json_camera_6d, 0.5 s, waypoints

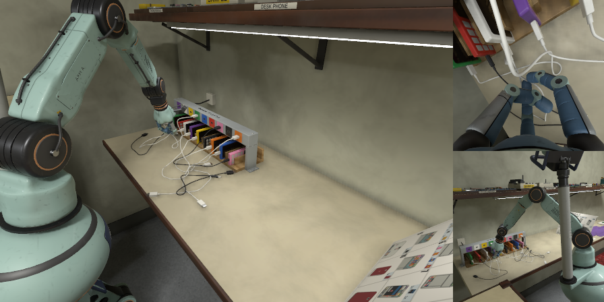R -258 -89 1191, 11 65 76, -31 74 -59, 13, tips 0 29 103, 7 0 143, -7 0 143. Base. Camera 536, 1 -89 -46
{"arm": {"position": [-0.258, -0.089, 1.191], "rotation": [0.945, 0.168, -0.281, -0.309, 0.744, -0.593], "gripper": 0.013, "thumb": [0.000, 0.029, 0.103], "index": [0.007, 0.000, 0.143], "middle": [-0.007, 0.000, 0.143]}, "base": [0.000, 0.000, 0.000]}

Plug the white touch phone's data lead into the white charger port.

{"arm": {"position": [-0.276, -0.160, 1.114], "rotation": [0.896, 0.223, -0.384, -0.411, 0.742, -0.529], "gripper": 0.000, "thumb": [0.000, 0.030, 0.103], "index": [-0.002, -0.001, 0.138], "middle": [0.002, -0.001, 0.138]}, "base": [0.000, 0.000, 0.000]}
